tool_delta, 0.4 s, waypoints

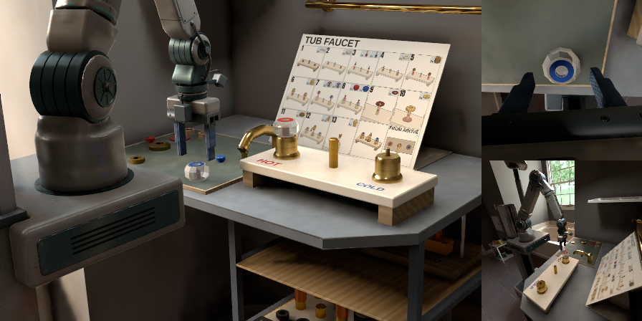R -114 425 1439, 0 100 0, 81 0 -59, 69. Base. Camera 496, -1 30 95, 100 4 0

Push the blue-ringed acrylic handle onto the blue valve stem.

R499499545500500500499 B500500500
